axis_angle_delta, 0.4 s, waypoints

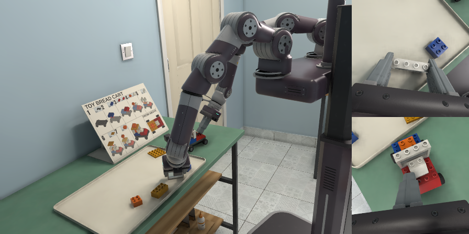R 409 228 73, 15 62 -77, 97 -23 0, 0. L 268 509 35, 55 -32 -77, -51 -86 -1, 63. Base. Camera -483 1069 611, 74 -58 -35, -64 -76 -9

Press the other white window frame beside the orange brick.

right position: 0.0 0.0 -0.2; rotation: -0.91 0.22 -0.35 0.1
left position: 0.1 0.0 1.6; rotation: -0.32 0.16 -0.93 0.5; gripper: 5.3
base: 0.0 0.0 0.0
